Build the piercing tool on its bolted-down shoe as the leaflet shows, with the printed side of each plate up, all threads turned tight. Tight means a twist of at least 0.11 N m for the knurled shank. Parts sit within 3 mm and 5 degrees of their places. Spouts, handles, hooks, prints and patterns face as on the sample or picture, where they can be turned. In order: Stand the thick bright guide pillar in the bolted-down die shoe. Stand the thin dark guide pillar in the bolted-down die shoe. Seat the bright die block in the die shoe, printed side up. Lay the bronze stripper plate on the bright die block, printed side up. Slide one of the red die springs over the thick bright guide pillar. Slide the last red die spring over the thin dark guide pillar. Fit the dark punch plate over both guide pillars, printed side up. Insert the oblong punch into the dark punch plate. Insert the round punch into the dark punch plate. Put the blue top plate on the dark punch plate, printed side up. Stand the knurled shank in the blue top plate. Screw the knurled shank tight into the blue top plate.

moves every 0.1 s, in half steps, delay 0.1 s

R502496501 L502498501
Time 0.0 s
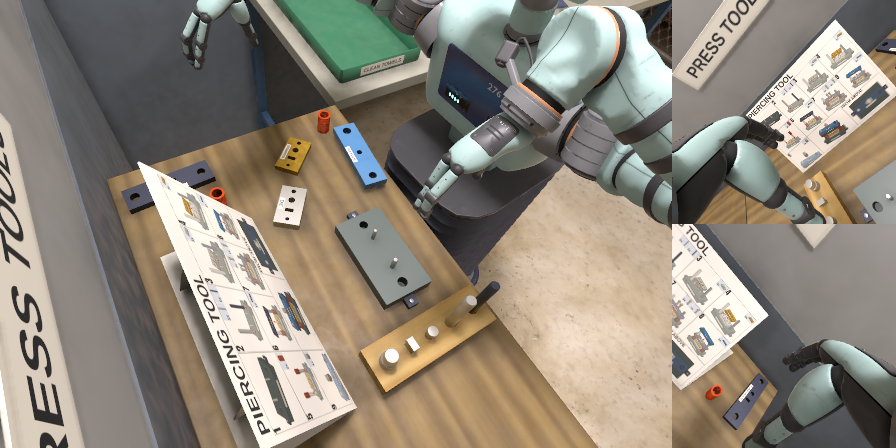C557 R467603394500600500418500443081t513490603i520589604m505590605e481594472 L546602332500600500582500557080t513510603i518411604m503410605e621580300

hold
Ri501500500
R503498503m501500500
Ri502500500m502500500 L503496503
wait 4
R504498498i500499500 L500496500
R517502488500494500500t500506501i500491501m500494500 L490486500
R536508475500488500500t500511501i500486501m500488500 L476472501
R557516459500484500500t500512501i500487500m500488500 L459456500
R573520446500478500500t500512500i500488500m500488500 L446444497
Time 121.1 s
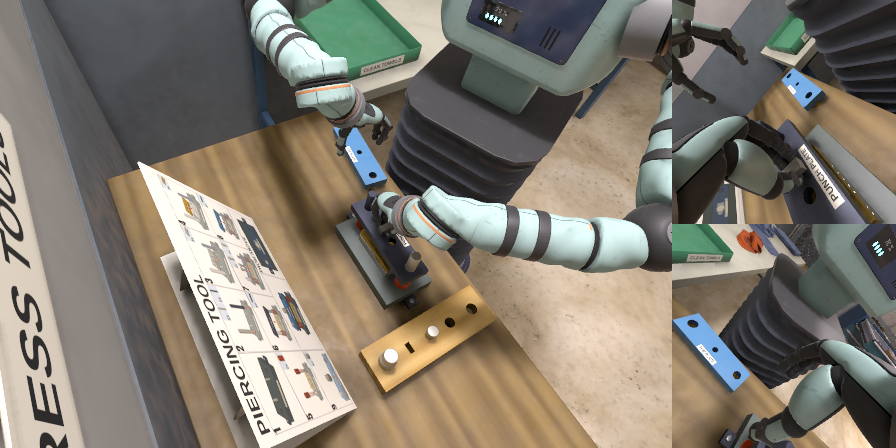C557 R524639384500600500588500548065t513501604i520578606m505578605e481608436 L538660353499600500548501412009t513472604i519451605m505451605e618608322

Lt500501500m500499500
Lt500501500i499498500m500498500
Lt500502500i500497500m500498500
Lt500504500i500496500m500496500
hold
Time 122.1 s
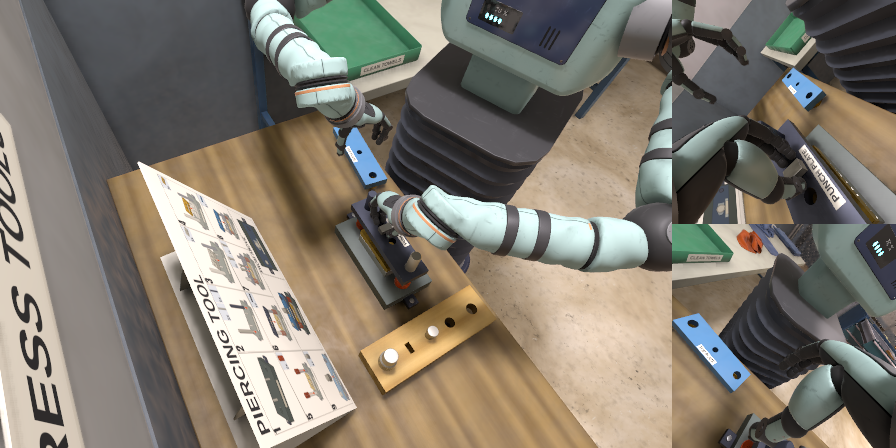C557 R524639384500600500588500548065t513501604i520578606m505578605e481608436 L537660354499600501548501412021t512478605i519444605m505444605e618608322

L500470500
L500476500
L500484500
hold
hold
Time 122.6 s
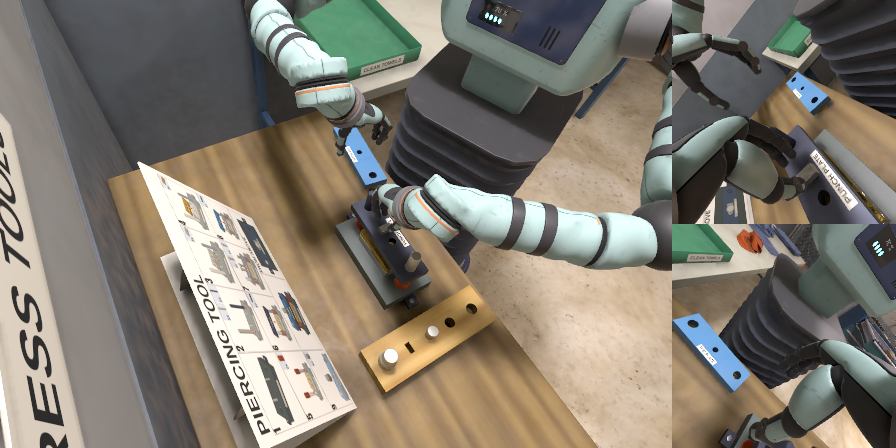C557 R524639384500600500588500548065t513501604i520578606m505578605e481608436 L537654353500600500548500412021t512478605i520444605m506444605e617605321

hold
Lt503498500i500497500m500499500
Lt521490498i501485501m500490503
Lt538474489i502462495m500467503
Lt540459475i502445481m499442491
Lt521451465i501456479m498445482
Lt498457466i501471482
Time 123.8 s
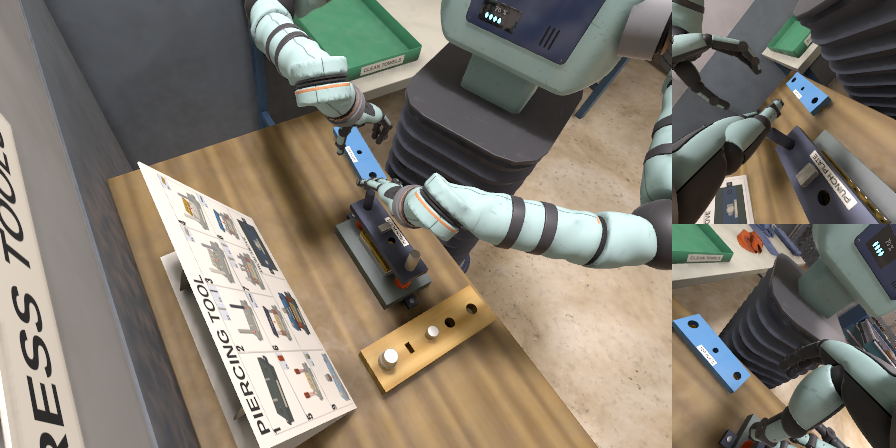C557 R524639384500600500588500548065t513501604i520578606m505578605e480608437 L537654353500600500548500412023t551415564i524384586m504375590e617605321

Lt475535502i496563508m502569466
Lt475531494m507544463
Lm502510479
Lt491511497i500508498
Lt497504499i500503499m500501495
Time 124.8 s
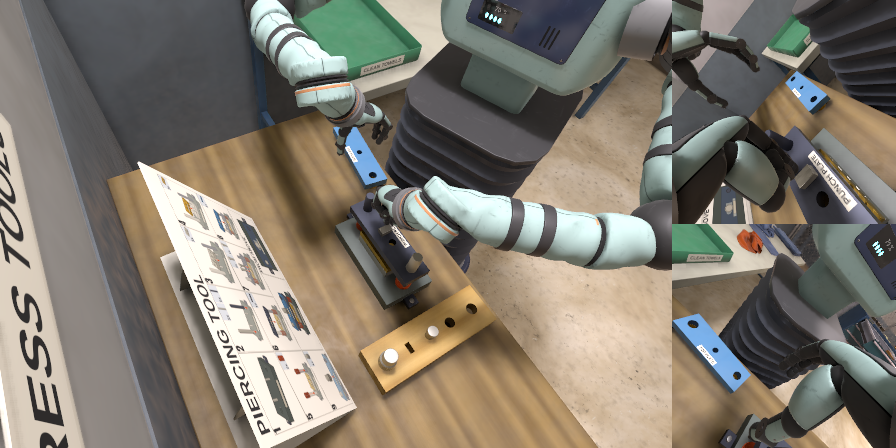C557 R524639384500600500588500548065t513501604i520578606m505578605e480608436 L537656353500600500548500412000t518462568i515461604m505463563e617605321

L501508497
L501508502i500499500
L502508503i500498501
L502508503i500499501
L504514502i500499500
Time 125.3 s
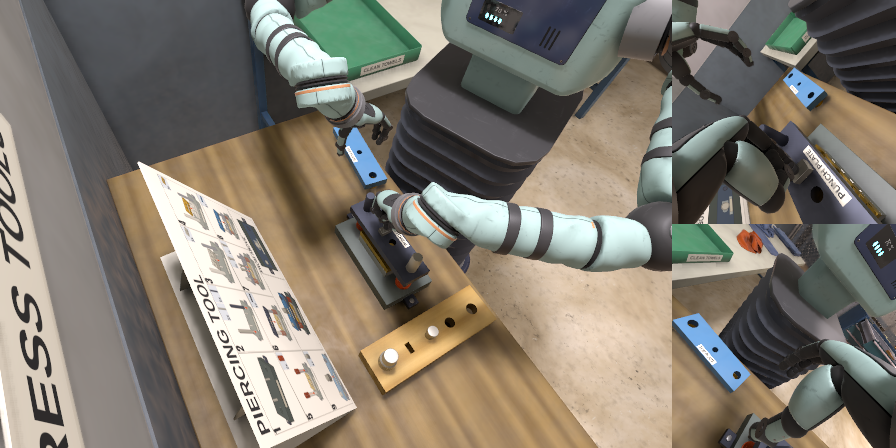C557 R524639384500600500588500548065t513501604i520578606m505578605e481608436 L537658352500600499548500412000t518462568i515462604m505463562e617607322

L504518502i499496501
L506520501i499494502
L506522501i498492503
Lt500499500i498491503
hold
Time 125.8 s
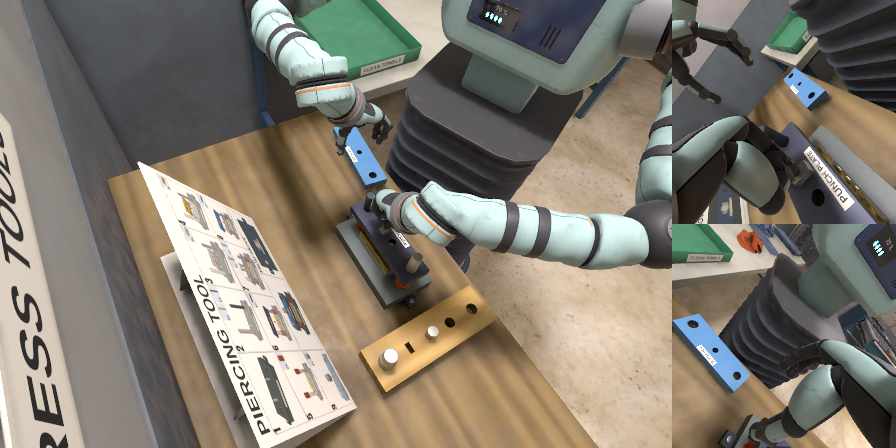C557 R524639384500600500588500548065t513501604i520578606m505578605e481608436 L537659353499600500548500412000t518464568i516466602m505463562e617607322

L508522497i498489504
Li498488504
L506512498i498487504
L504484502i497486504
L500454504i497486504
L498436504i499496501
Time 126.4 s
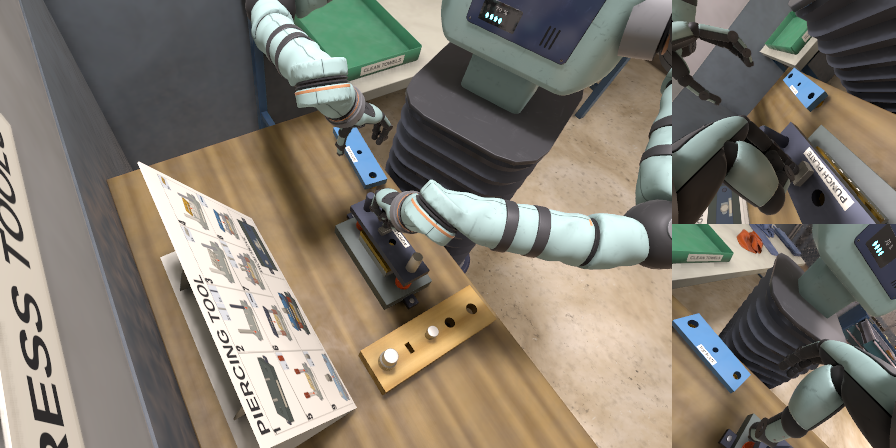C557 R524639384500600500588500548065t513501604i520578606m505578605e481608436 L537658353500600499548499412000t518464568i515463604m505463562e617607322

L500440504i500502500
L503456505i501504499
L504472502
hold
hold
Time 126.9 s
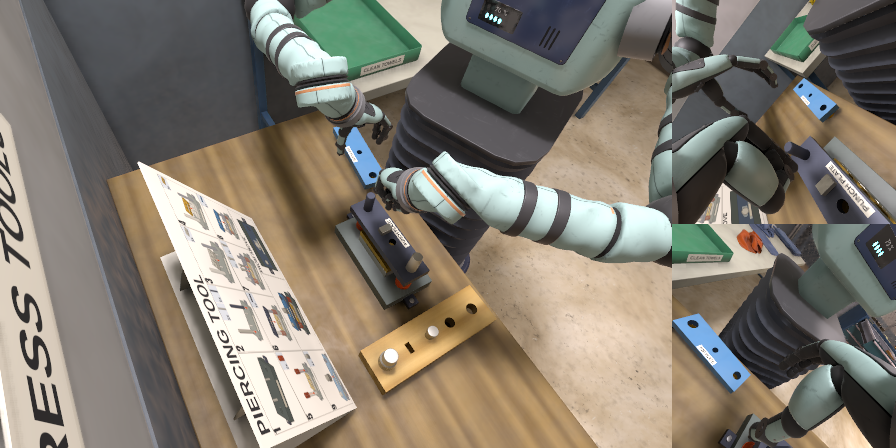C557 R524639384500600500588500548065t513501604i520578606m505578605e480608436 L536645354500600499548499412000t518463568i515459605m505463562e616599319

hold
hold
L502480503
L502462503
L503462501
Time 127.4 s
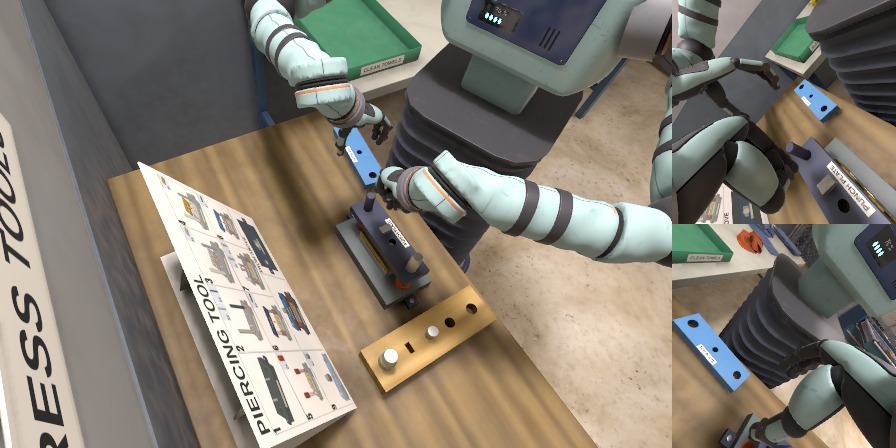C557 R524639384500600500588500548065t513501604i520578606m505578605e481608436 L536643354500600499548500412000t518463568i515460605m505463562e616598318

L503470501
L501482502
hold
hold
B500501499
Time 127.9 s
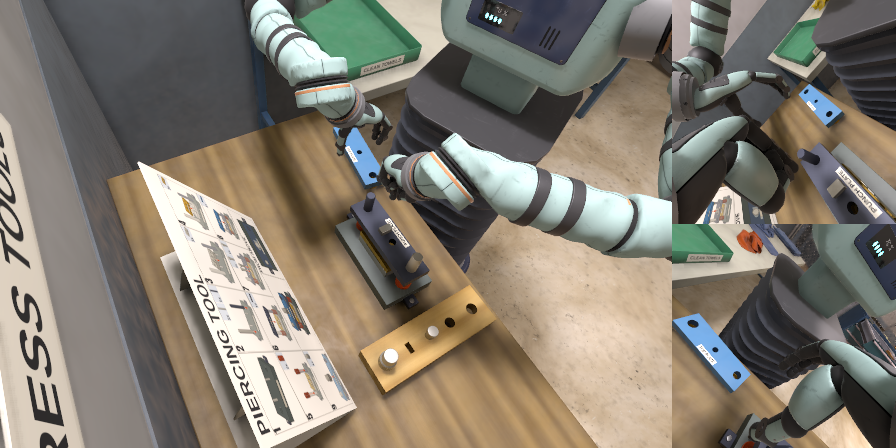C557 R524639384500600500588500548065t513501604i520578606m505578605e481608436 L536637354500600499548499412000t518463568i515460605m505463562e616595317

B499508494
B498522484
B498537473
B498548465
B497554461
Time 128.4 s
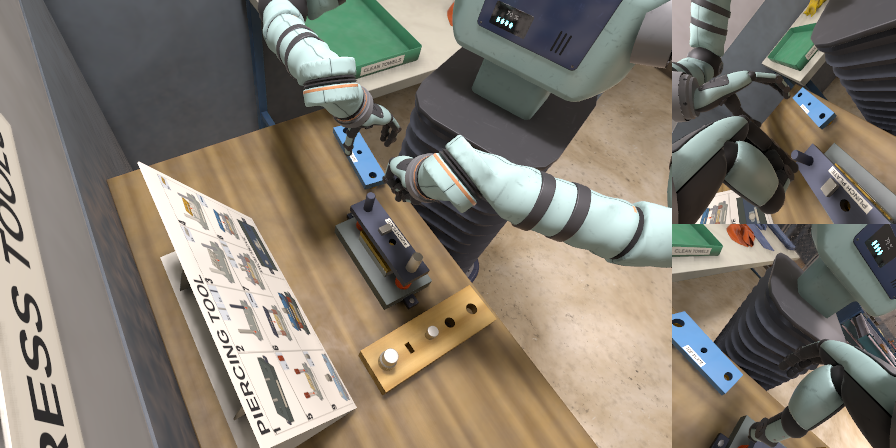C557 R529639383500600499590500543065t513501604i520578606m505578605e489608436 L540637352500600499542499409000t518463568i515460605m505463562e619595311

B497555460
B497550463
B498541470
B499528479
B499513490
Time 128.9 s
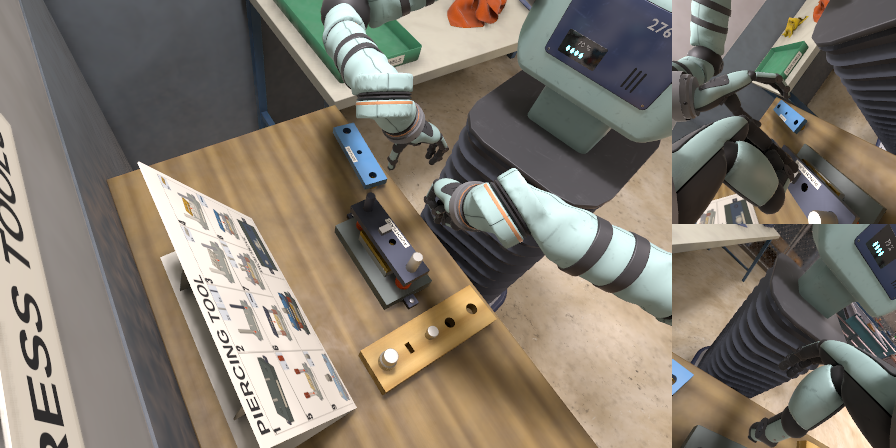C557 R548639375499600500595500530065t513501604i520578606m505578605e513608436 L554637343499600500530500404000t518463568i515460605m505463562e624595294

hold
L497496508
hold
hold
hold
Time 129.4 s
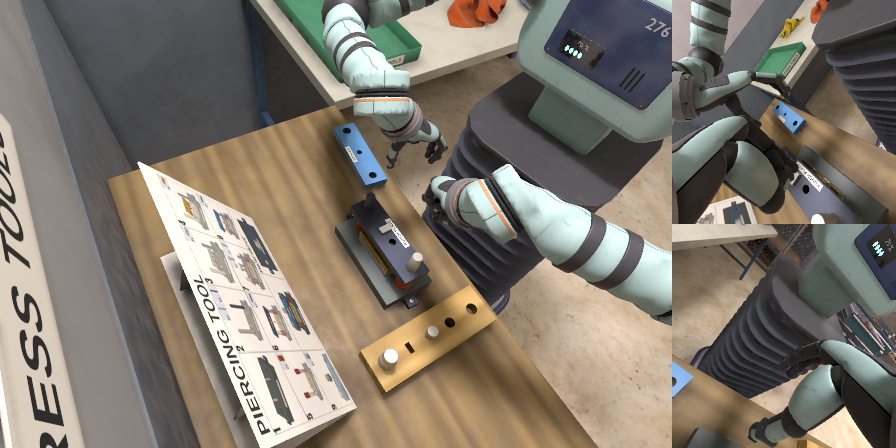C557 R547639376500600500596500529065t513501604i520578606m505578605e516608436 L553637344500600499529499404000t518463568i515460605m505463562e624595291

hold
hold
hold
hold
Li500499500
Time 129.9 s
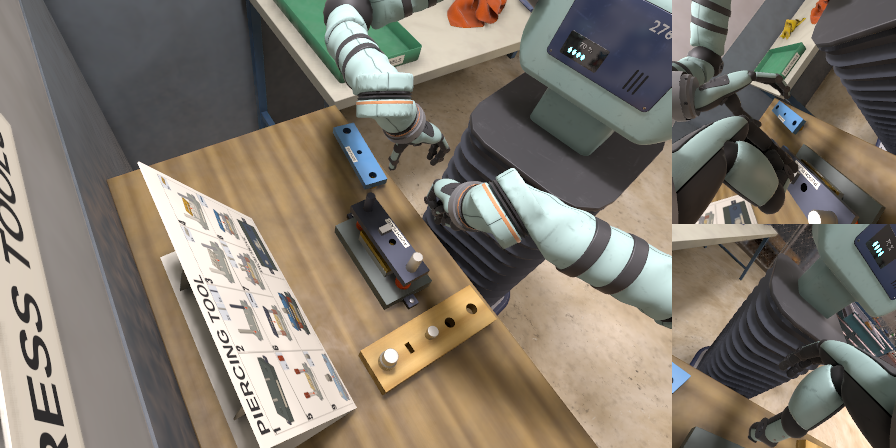C557 R548639375500600500596500529065t513501604i520578606m505578605e516608436 L554637343500600499529500404000t518463568i515460605m505463562e625595291

Lt499501511i499489503m500500507
Lt498512529i500471504m499495523
Lt496535535i502459501m499473538
Lt496544524i504466499m500454534
Lt498534509i505477496m501456519
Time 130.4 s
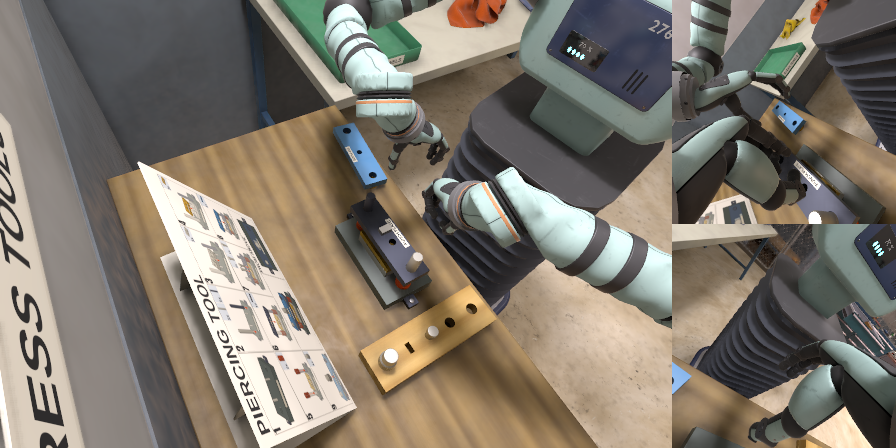C557 R548639375500600500596500529065t513501604i520578606m505578605e516608436 L554637343500600499529499404031t515482601i515427608m504450595e624595291

Lt499518499m501471504
Lt500508498i502494498m501487499
hold
hold
L504504485500486500500t500494501i501503500m500504500
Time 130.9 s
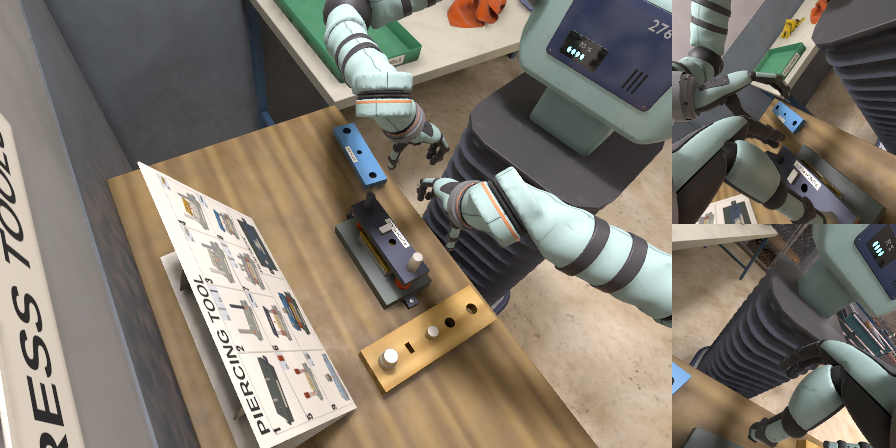C557 R548639375500600500596500529065t513501604i520578606m505578605e516608436 L554637343500600499529499404080t513510603i519412605m505411605e624595291

L506514466500470500500t499489501i501508500m500510500
L508522445500456500500t499486501i500511500m500513500
L511530431500442500500t500488500i500508499m500513500
L513536421501434501500t500489500i500509499m500512500
L513540418501432501500t500488500i500511500m500512500
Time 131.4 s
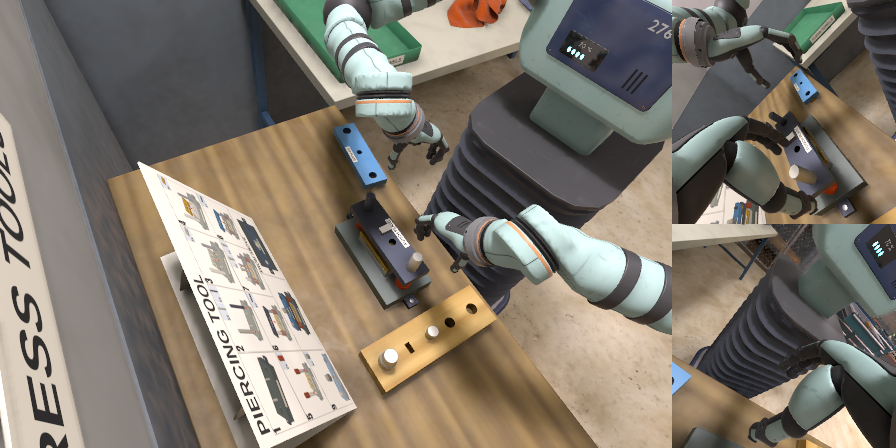C557 R548639375500600500596500529065t513501604i520578606m505578605e516608436 L555643330500600500563500423057t513495605i520425605m505426605e635597287

L510546421500432500500t500494500i500512500m500510500
L508554425499436501500t500496500i500505500m500505500
L507558441499448501500t500497500i500504500m500503500
L506556458500464500500t500497500
L503546477497480500500
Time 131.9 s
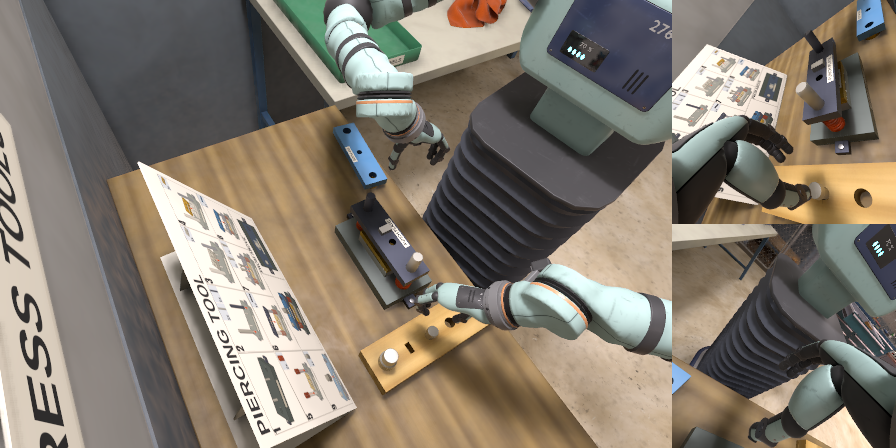C557 R548639375500600500596500529065t513501604i520578606m505578605e516608436 L557658310500600501595500469036t513486605i520437605m505437605e649602285

L502530493497490500500t501487498i499507499m500507499
L503514500t500497500i500502500m500501500
L501502501t500501500i500499500
Lm500497501
hold
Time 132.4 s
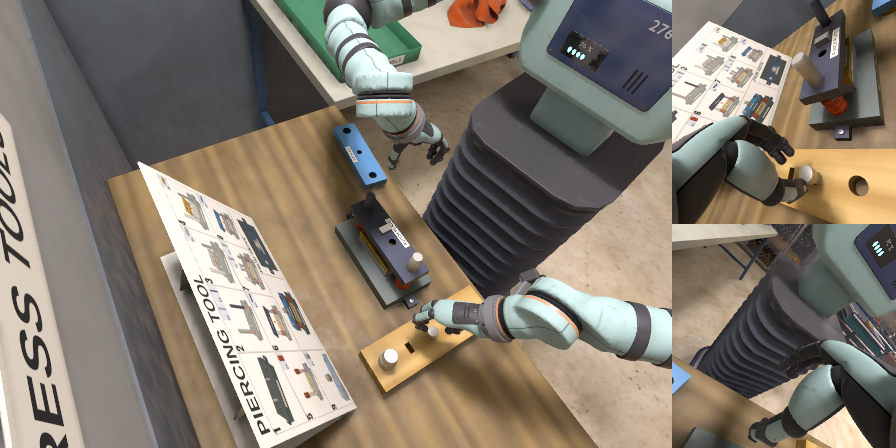C557 R548639375500600500596500529065t513501604i520578606m505578605e516608436 L558665308500600500597500476029t513481604i520440605m505440605e650606286

hold
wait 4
L501514504
L501528504
L500528503
L500520503
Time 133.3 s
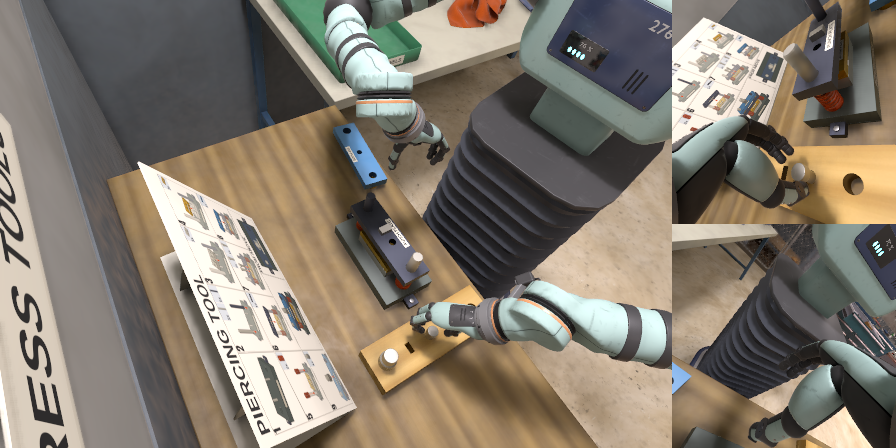C557 R548639375500600500596500529065t513501604i520578606m505578605e516608436 L558669308500600500597500476032t513483604i520438605m505438605e650608287

L501510501
hold
hold
Lt500497500i500503500m500503500
Lt500495500i500505500m500506500
Lt500495500
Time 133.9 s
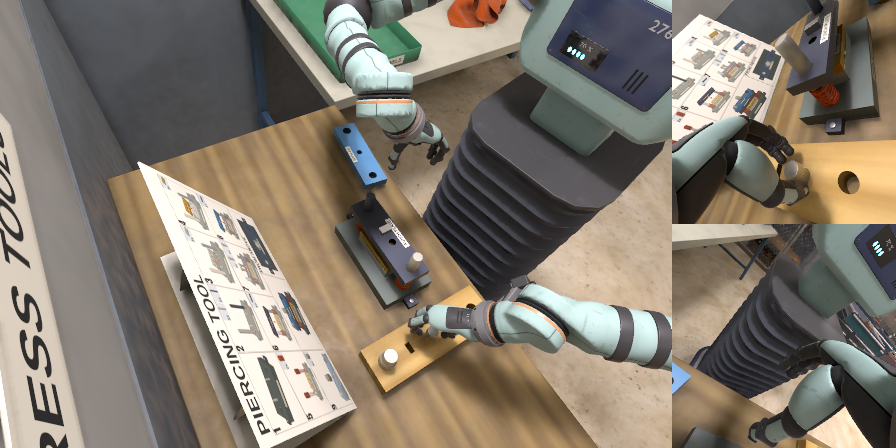C557 R548639375500600500596500529065t513501604i520578606m505578605e516608436 L557671308500600500597500476029t513482604i520440605m505440606e650610288

Lt500495500i500505500m500506500
Lt500496500i500505500m500506500
Lt500496500i500505500m500506500
Lt500496500i500505500m500506500
Lt500501500i500505500m500501499
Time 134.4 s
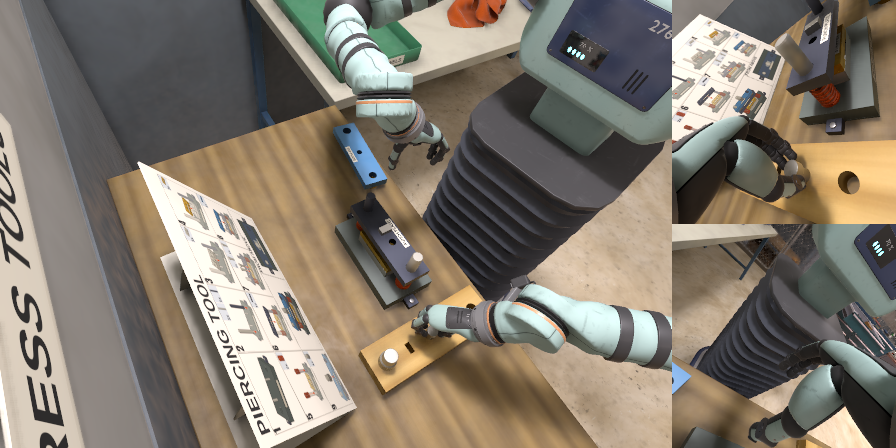C557 R548639375500600500596500529065t513501604i520578606m505578605e516608436 L557671308500600500597500476015t513476605i520447605m505448606e650610288

Li500505500
Lt500491498i500502499m500505498
Lt501483495i499504498m500508497
Lt501483495
L501496501i499506498m499508497
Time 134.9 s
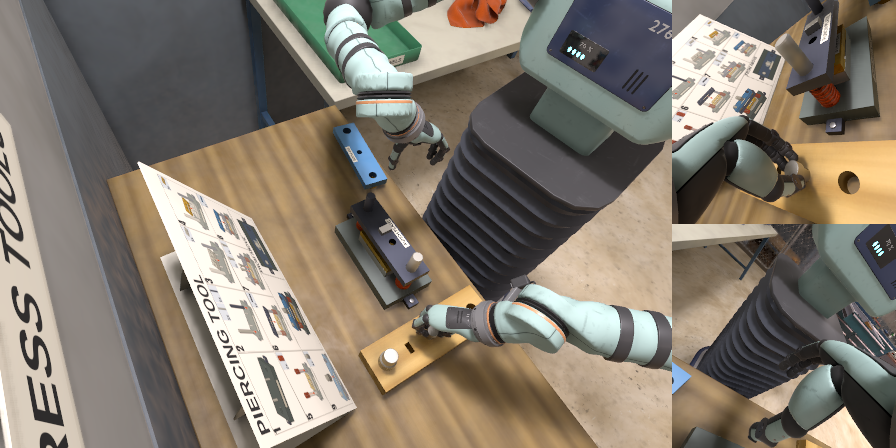C557 R548639375500600500596500529065t513501604i520578606m505578605e516608436 L557671308500600500597500476012t513475604i520450605m506450605e650610288

L501484501
L501472501
L501466501
L501464501t501484495i498507497m500509496
L503470503t502482494i498508497m500510496
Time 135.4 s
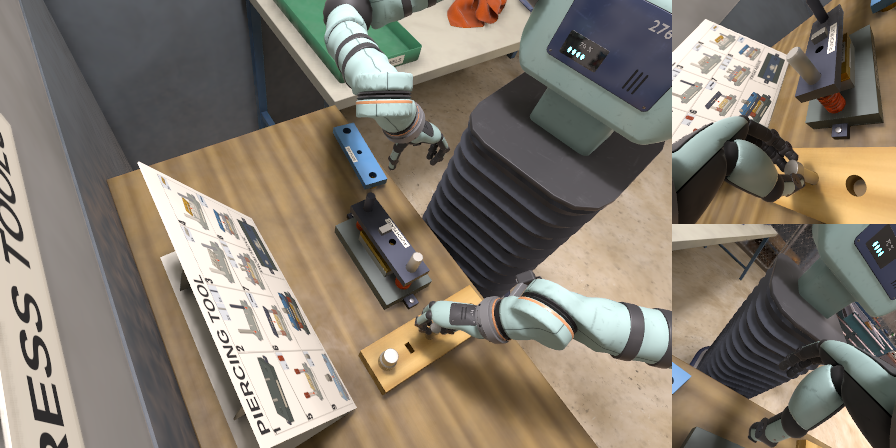C557 R548639375500600500596500529065t513501604i520578606m505578605e516608436 L557666308500600500597500476012t513475604i520449605m505450606e650607287

L501478501t502481493i498509497m500510495
L501486501
Lm499510495
hold
hold
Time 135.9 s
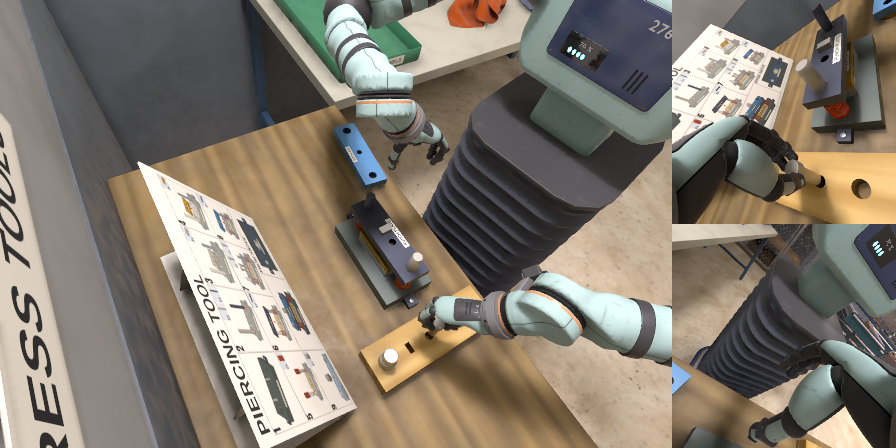C557 R548639375500600500596500529065t513501604i520578606m505578605e516608436 L558662308500600500597500476012t513474604i520449605m506450605e650605286

L500478503
L500456506
L497436511
L493418521
L487414538501502501500
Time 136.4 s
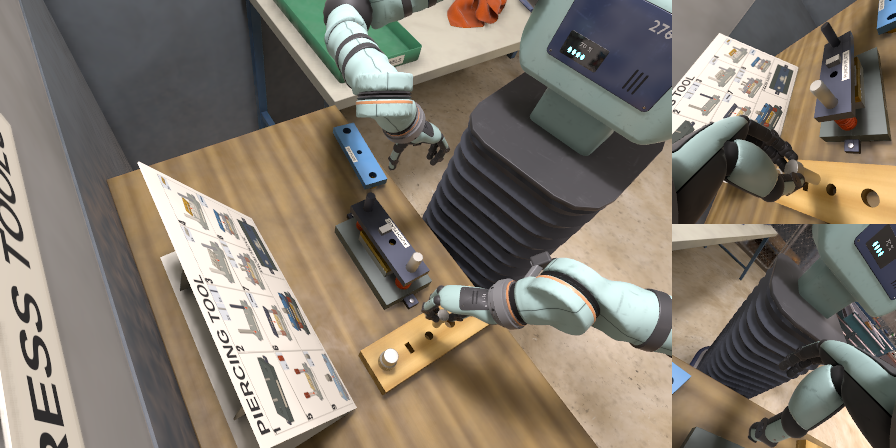C557 R548639375500600500596500529065t513501604i520578606m505578605e516608436 L557654309500600500597500476011t513474604i520449605m505450605e650601284

L479420556
L472436572
L466454583500500503500
L463472589500502503500
L465488590500502503500
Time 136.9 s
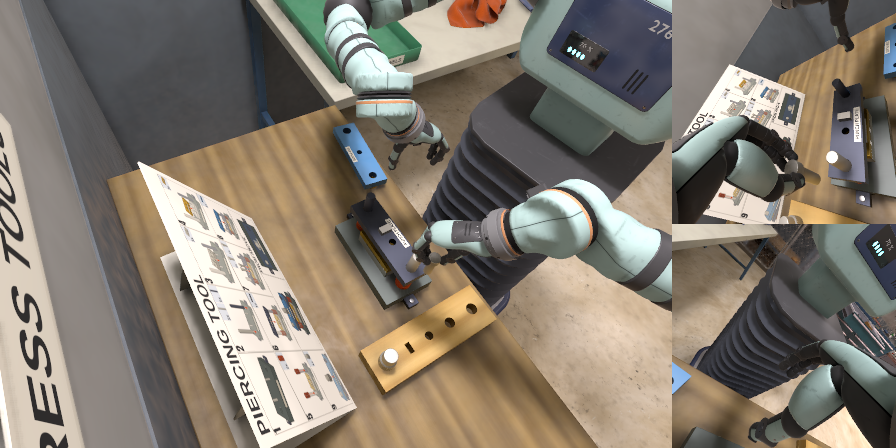C557 R548639375500600500596500529065t513501604i520578606m505578605e516608436 L549635327498600500597502475011t514474604i520449605m505450605e638592284

L466510586501502504500
L472532575
L482546551
L493550527500500503500t500482494m499511495
L498540510
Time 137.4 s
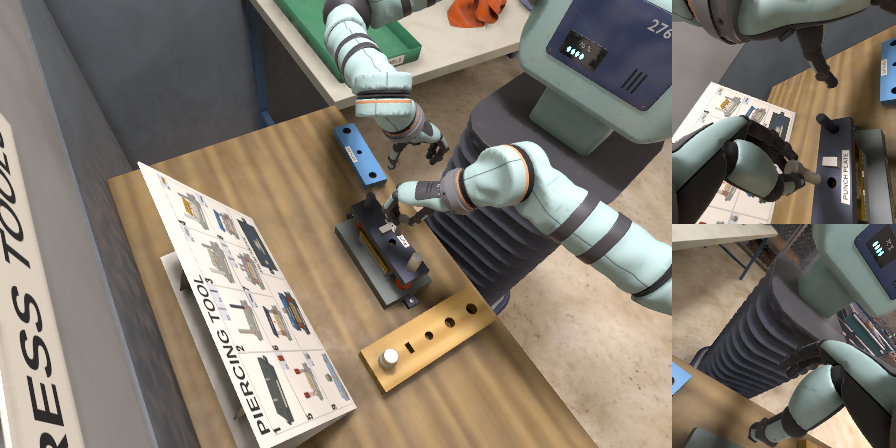C557 R547639376500600500596500529065t513501604i520578606m505578605e516608436 L541643346497600500596503474011t513474604i520449605m505450605e624598293

L503526503
L504512501
hold
hold
hold
hold
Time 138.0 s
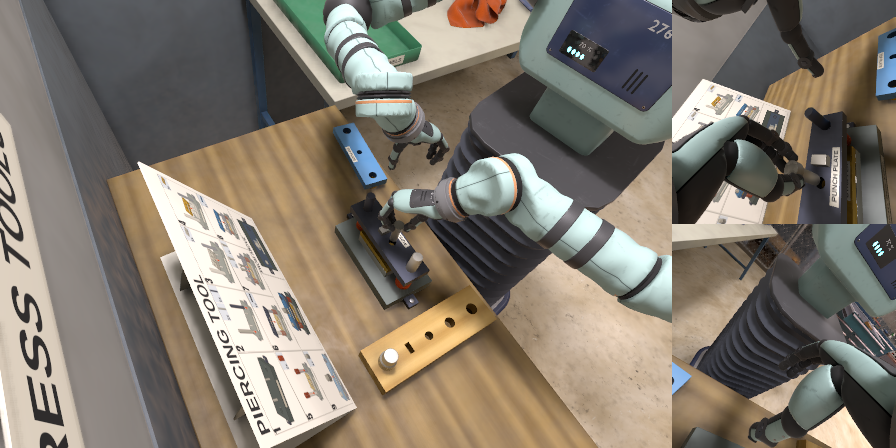C557 R547639376500600500596500529065t513501604i520578606m505578605e516608436 L541648347496600500596504474011t513474604i520450605m504451605e624604295

hold
L501496499
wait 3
L503500500
L506504500
L506508500
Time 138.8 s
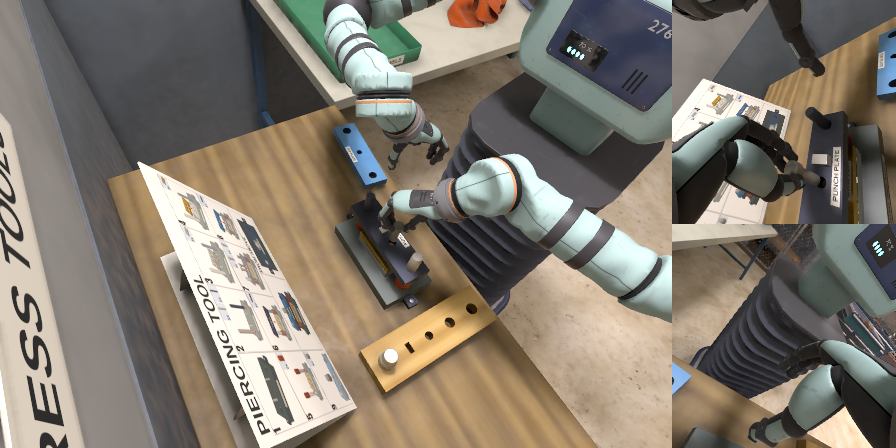C557 R548639376500600500596500529065t513501604i520578606m505578605e516608436 L541648347496600500596504474011t513474604i520450605m504451605e624604295

L503508500
L501508501
L503508503
L504508501
L503508500
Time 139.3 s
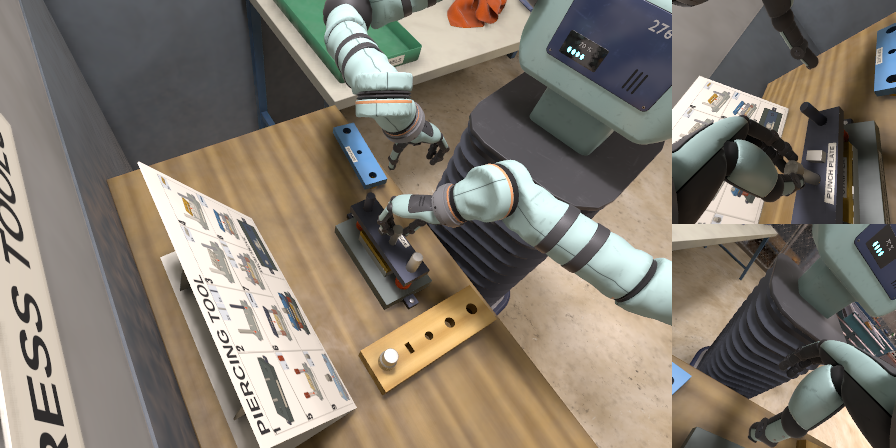C557 R548639375500600500596500529065t513501604i520578606m505578605e516608436 L541651347496600501596504474011t513474604i520450605m504451605e625605296

L503510500
L503510500
L501512501
L501514501
L501512501
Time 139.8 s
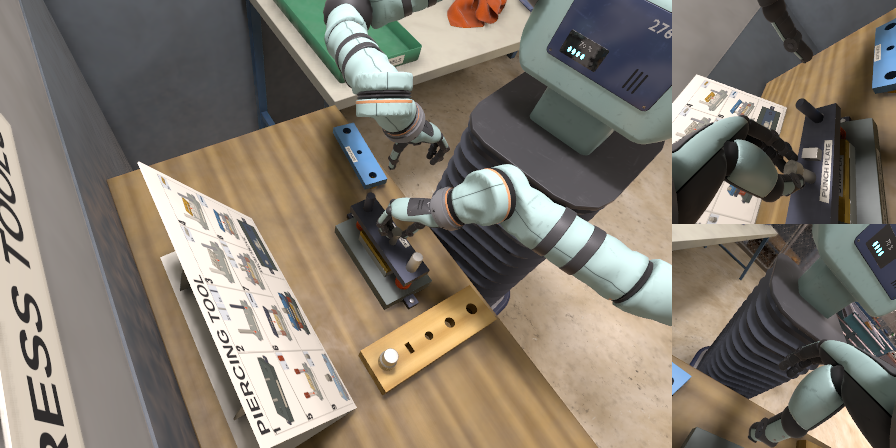C557 R548639376500600500596500529065t513501604i520578606m505578605e516608436 L541654347496600500596504474011t513474604i520450605m504451605e625607297

L501512501
L504512501
L504512501
L501512501
L501512501m501511494
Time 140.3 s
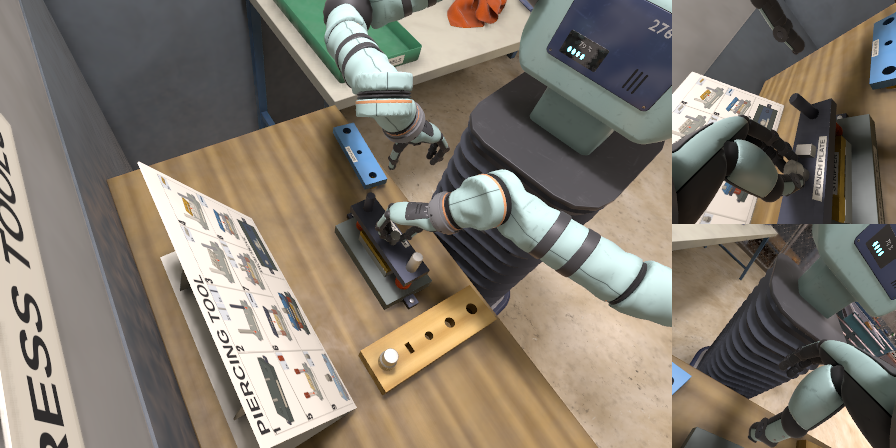C557 R548639376500600500596500529065t513501604i520578606m505578605e516608436 L541657347496600500596504474011t513474604i520450605m504451605e625609297

L503512500
L503512500
L504512501
L504512501
hold
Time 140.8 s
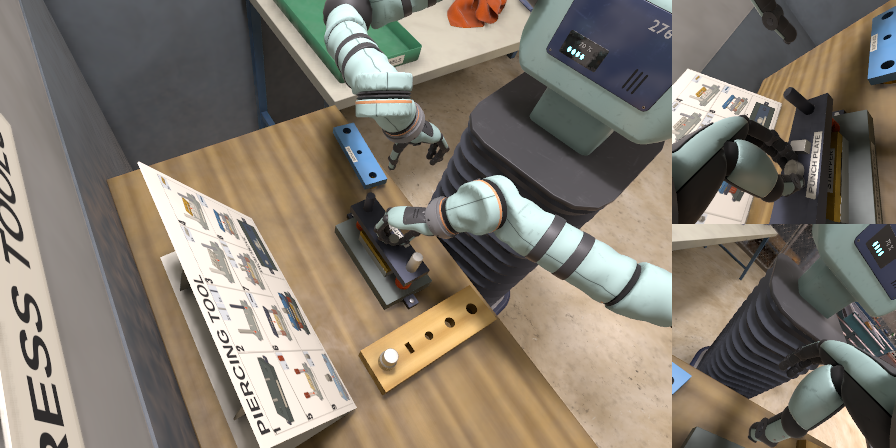C557 R548639375500600500596500529065t513501604i520578606m505578605e516608436 L541660347496600500596504474012t512475604i520450605m507450605e626611298

L503496500
hold
hold
hold
hold
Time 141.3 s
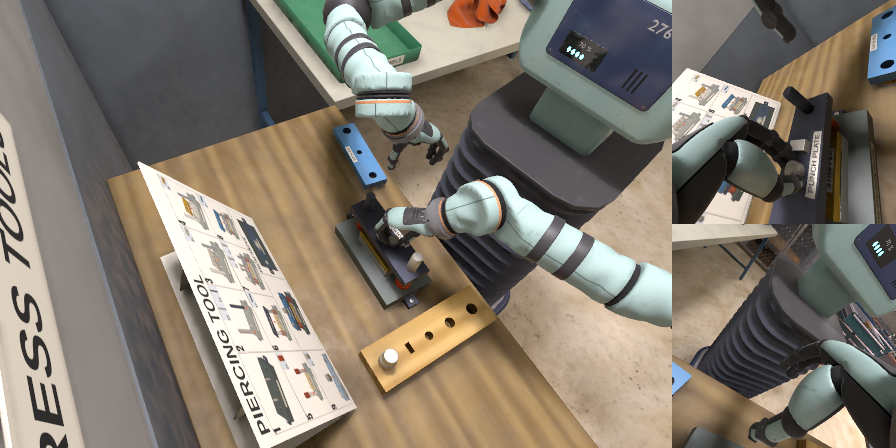C557 R547639376500600500596500529065t513501604i520578606m505578605e516608436 L541660347496600500596504474012t512475604i520450605m507450605e626611298

Lt503481494
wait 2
Lt503483494i499507497m498511494
L503498503t501492498i499503499m499505498
Lt499500500i500499500m500499500
Lt500501500
Lt500502500i500498500m500498500
Lt500502500i500497500m500498500
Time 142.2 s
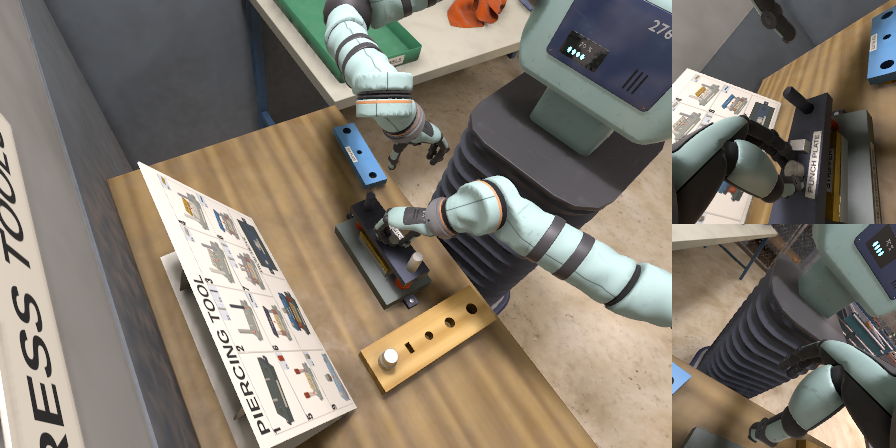C557 R548639375500600500596500529065t513501604i520578606m505578605e516608436 L541660347496600501596504474016t512477605i520450605m507448606e626611298

Lt500504500i500495500m501497500
Lt501508499i500488500m500491499
Lt501508500i500487501m499493500
Lt501507500i501486501
Lt500499500i501487501
L499498501i502487501
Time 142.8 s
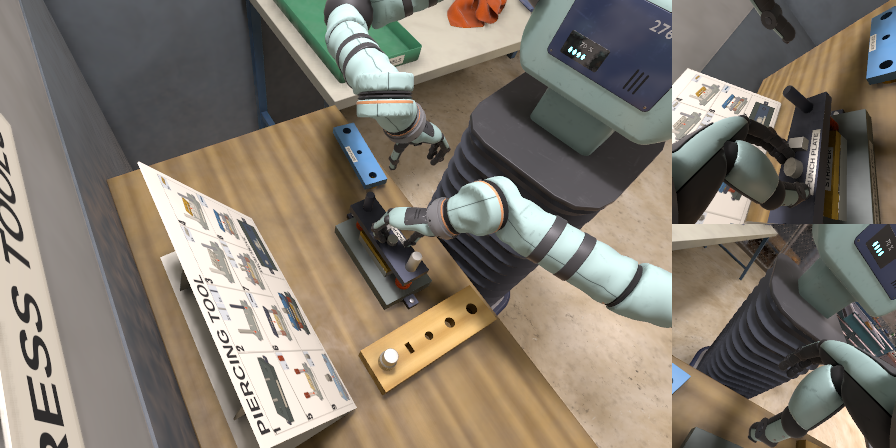C557 R548639375500600500596500529065t513501604i520578606m505578605e516608436 L541660347496600501596504474031t513485604i519443604m506440605e626611298

Lm499500500
L499488504499500499500i502489501
L499474504499500496500i502489501
L499468504500500494500i502490501
L500472503500500494500i501495501
